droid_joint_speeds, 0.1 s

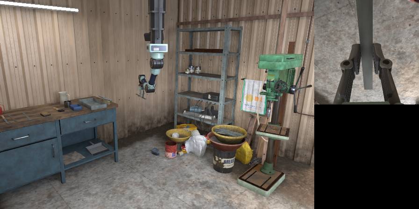R joints -7 29 83 0 -112 -4, 492 64 238, 0 0 -100, 20 -98 0, 20. Torso joints 342. Base. Camera -2251 543 874, 94 -23 -26, -24 -97 0

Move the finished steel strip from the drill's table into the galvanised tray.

[0.03, -0.03, 0.04, -0.01, -0.02, -0.03, 1.00, 0.000, 0.107, 0.289, 0.16]
